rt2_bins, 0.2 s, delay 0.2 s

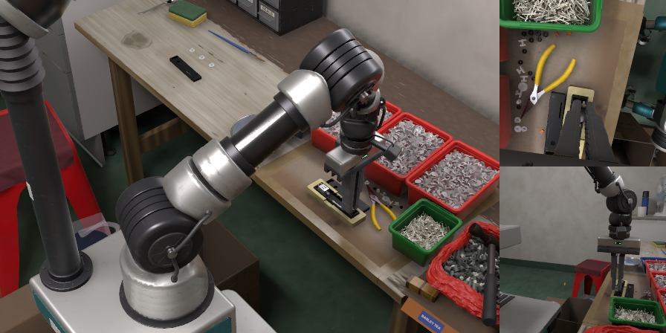R 525 75 46, 0 0 -100, -100 -3 0, 7. Camera -411 -783 1304, 45 58 -67, 78 -62 -1

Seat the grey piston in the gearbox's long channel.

0 128 128 125 128 128 128 243
